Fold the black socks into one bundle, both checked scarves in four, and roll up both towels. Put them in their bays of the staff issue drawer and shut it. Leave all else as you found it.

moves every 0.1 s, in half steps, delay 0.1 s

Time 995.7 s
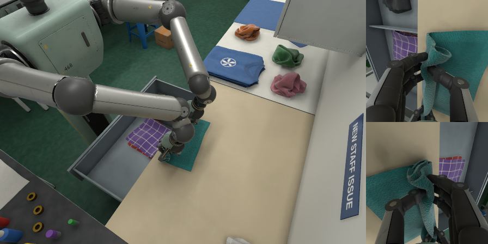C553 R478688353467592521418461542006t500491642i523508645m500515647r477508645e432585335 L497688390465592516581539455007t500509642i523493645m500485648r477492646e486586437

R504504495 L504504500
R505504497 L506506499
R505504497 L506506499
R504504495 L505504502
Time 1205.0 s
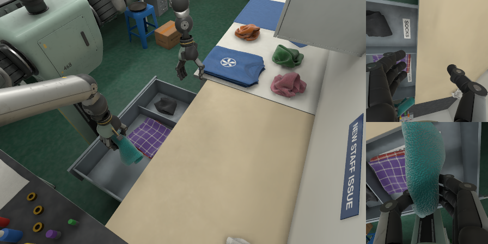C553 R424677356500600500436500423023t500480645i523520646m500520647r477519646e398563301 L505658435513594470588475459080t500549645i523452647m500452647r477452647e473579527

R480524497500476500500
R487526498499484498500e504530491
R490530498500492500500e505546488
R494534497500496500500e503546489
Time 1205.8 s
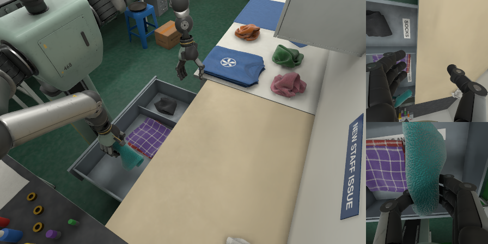C553 R419692356500600500450500413023t500480645i523520646m500520647r477519646e400577297 L505658435513594470587474459080t500549645i523452647m500452647r477452647e473578527

R496550497e500562491
R496552497500498500500e498560492
R496550497500498500500e504544500
R497532499e505526502
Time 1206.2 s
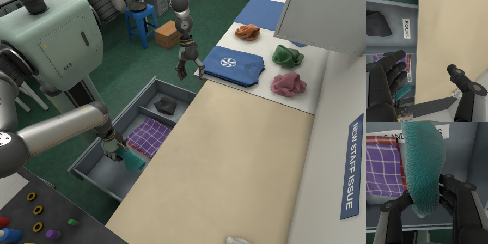C553 R419703355500600500452500412023t500480645i523520646m500520647r477519646e401589296 L505658435513594470588475459080t500549645i523452647m500452647r477452647e473578527

R498510501
hold
hold
hold
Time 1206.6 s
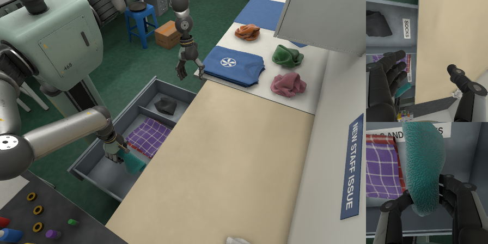C553 R419706355500600500453500412023t500480645i523520646m500520647r477519646e401592296 L505658435513594470588475459080t500549645i523452647m500452647r477452647e473578527

E490512
E468539
E441571
E422594
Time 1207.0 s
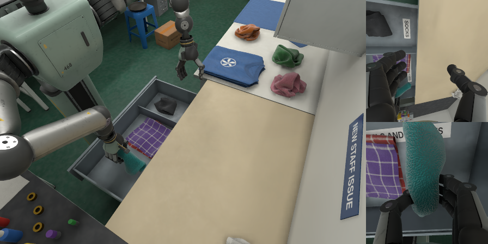C553 R419706355500600500453500412023t500480645i523520646m500520647r477519646e401592296 L505658435513594470588475459080t500549645i523452647m500452647r477452647e473578527

E419598
E433580
hold
hold
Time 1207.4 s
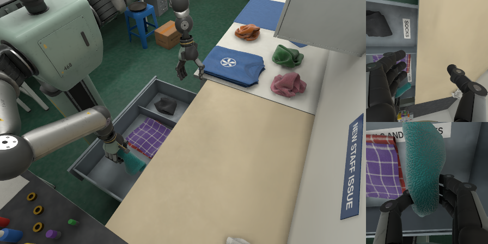C553 R419706355500600500453500412023t500480645i523520646m500520647r477519646e401592296 L505658435513594470588475459080t500549645i523452647m500452647r477452647e473578527

hold
hold
hold
hold
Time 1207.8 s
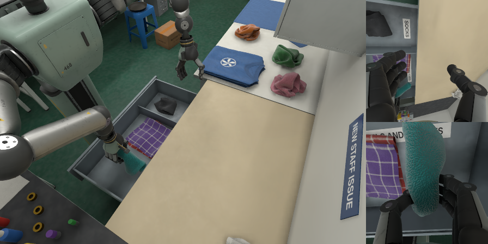C553 R419706355500600500453500412023t500480645i523520646m500520647r477519646e401592296 L505658435513594470588475459080t500549645i523452647m500452647r477452647e473578526

hold
hold
hold
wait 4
R499504502
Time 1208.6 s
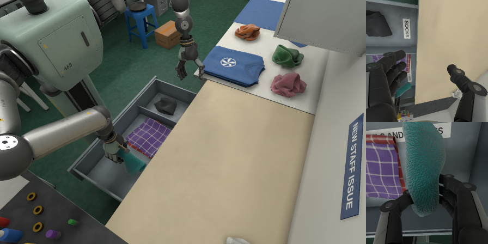C553 R419706355500600500453500412023t500480645i523520646m500520647r477519646e401592296 L505658435513594470588475459080t500549645i523452647m500452647r477452647e473578526

R500512503
R500514503
R499514502
R498514499
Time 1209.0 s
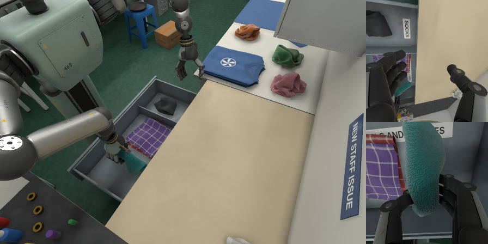C553 R420708356500600500453500412023t500480645i523520646m500520647r477519646e402594297 L505658435513594470588475459080t500549645i523452647m500452647r477452647e473578526

R498512499
R498512499
R498512499e494520498
R498510499e490526497
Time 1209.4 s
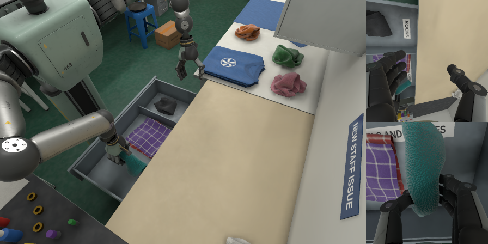C553 R420712356500600500453500412023t500480645i523520646m500520647r477519646e402596297 L505658435513594470588475459080t500549645i523452647m500452647r477452647e473578526

R497510498497500500500e494526495
R495510494e495516496
R494510491
R496508489
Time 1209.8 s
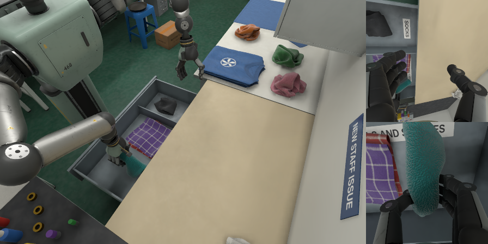C553 R419714355500600499453499412023t500480645i523520646m500520647r477519646e401601297 L505658435513594470588475459080t500549645i523452647m500452647r477452647e473578527

R494510488497500500500
R492508487
R491508488499500502500
R491508488499500502500
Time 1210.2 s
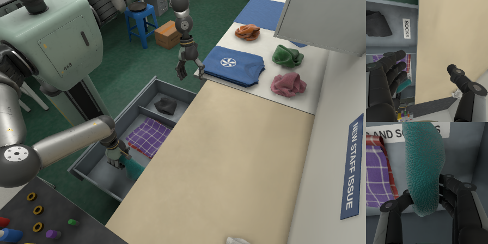C553 R419716352499600498453498412023t500480645i523520646m500520647r477519646e399602296 L505658435513594470588475459080t500549645i523452647m500452647r477452647e473578527

R491510488
R493510490
R494508488497500500500e488516493
R492508487e483520492
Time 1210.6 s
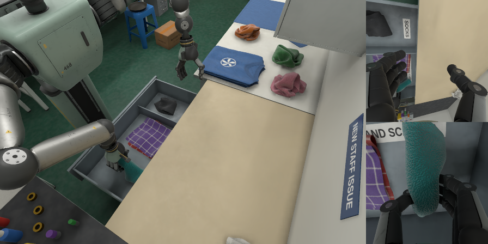C553 R417719350499600497453497412023t500480645i523520646m500520647r477519646e398603295 L505658435513594470588475459080t500549645i523452647m500452647r477452647e473578527

R490508487e478516489
R490508487e482510491
R492508487
R492510487
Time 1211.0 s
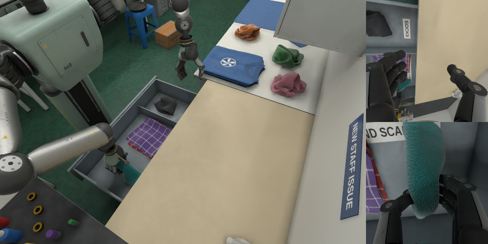C553 R416721347499600496453496412023t500480645i523520646m500520647r477519646e394607293 L505658435513594470588475459080t500549645i523452647m500452647r477452647e473578527

R490510487499500502500
R491508488
R493508490
R493510490
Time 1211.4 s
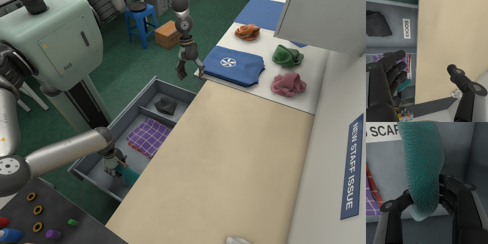C553 R414723344498600496453495412023t500480645i523520646m500520647r477519646e391608292 L505658435513594470588475459080t500549645i523452647m500452647r477452647e473578527

R491510488e485512496
R491510488e478518493
R493510490e478518493
R494510491498500499500e487514498
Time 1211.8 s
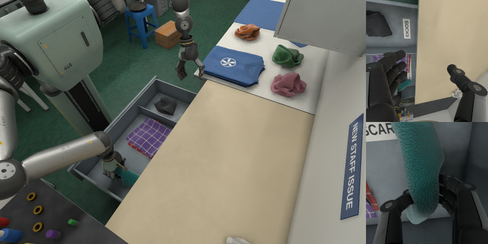C553 R413725342498600496453495412023t500480645i523520646m500520647r477519646e388610291 L505658435513594470588475459080t500549645i523452647m500452647r477452647e473578526

R493510490
R493510492
R495510494
R496506495
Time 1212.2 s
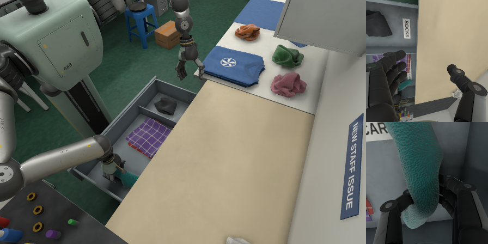C553 R412728340498600495453495412023t500480645i523520646m500520647r477519646e385612290 L505658435513594470588475459080t500549645i523452647m500452647r477452647e473578526

hold
R497498500
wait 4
R500500500
hold
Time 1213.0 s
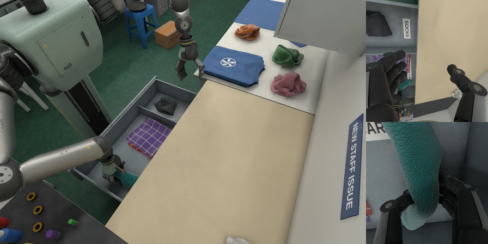C553 R412728340498600495453495412023t500480645i523520646m500520647r477519646e384612290 L505658435513594470588475459080t500549645i523452647m500452647r477452647e473578526

hold
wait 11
R497496498499496502500
R496494492496492502500
R496492489496490502500
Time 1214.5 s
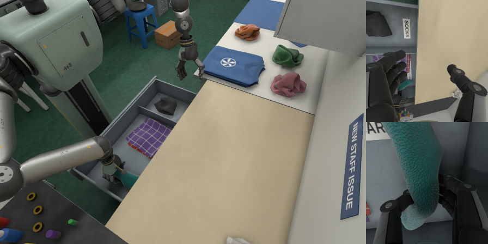C553 R412728339498600495454494411023t500480645i523520646m500520647r477519646e385612290 L505658435513594470588475459080t500549645i523452647m500452647r477452647e473578526

R496492489496490502500
R496492489496490502500
R496494489496490502500
R494496491496492502500
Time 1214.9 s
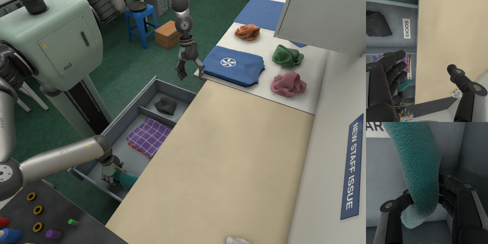C553 R411727337497600491461491408023t500480645i523520646m500520647r477519646e385611290 L505658435513594470588475459080t500549645i523452647m500452647r477452647e473578526

R494500491494494501500
R496500489494494501500
R496502492496494502500
R497504498
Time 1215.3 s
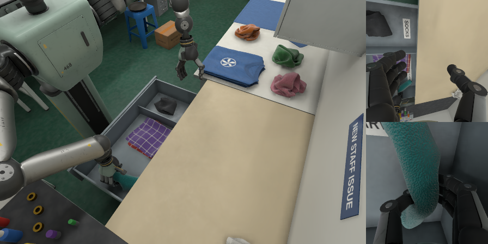C553 R411727335496599488466487407023t500480645i523520646m500520647r477519646e386610290 L505658435513594470588475459080t500549645i523452647m500452647r477452647e473578526

R499506502501500498500
R500508503504504498500
R501508506
R501508506503504500500
